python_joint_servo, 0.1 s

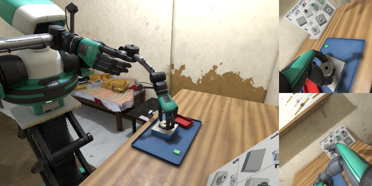R joints 120 27 -84 127 -136 78 -15, 450 116 399, 43 83 -35, 88 -48 -6, 96, tips 15 -12 123, 21 106 124, 4 106 125, -13 107 122, -28 104 102. L joints 57 86 -62 114 79 -43 4, 481 328 54, -1 1 -100, -90 43 2, 59, tips 15 -10 124, 24 -83 126, 6 -84 126, -10 -40 65, -21 -39 59. Torso joints 223. Base. Camera 851 -250 502, -62 68 -39, 75 66 -3
right.servo_j([2.092, 0.471, -1.465, 2.210, -2.379, 1.369, -0.259])
right.gripper.move(0.096)
right.move_thumb(0.015, -0.012, 0.123)
right.move_index(0.021, 0.106, 0.124)
right.move_middle(0.004, 0.106, 0.125)
right.move_ring(-0.013, 0.107, 0.122)
right.move_little(-0.028, 0.104, 0.102)
left.servo_j([0.988, 1.493, -1.074, 1.986, 1.378, -0.749, 0.074])
left.gripper.move(0.059)
left.move_thumb(0.015, -0.010, 0.124)
left.move_index(0.024, -0.083, 0.126)
left.move_middle(0.006, -0.084, 0.126)
left.move_ring(-0.010, -0.040, 0.065)
left.move_little(-0.021, -0.039, 0.059)
torso.move(0.223)
base.move(0.000, 0.000, 0.000)

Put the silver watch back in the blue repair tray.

left.servo_j([0.995, 1.427, -1.039, 1.821, 1.777, -0.855, -0.591])
left.move_thumb(0.015, -0.009, 0.124)
left.move_little(-0.021, -0.039, 0.060)
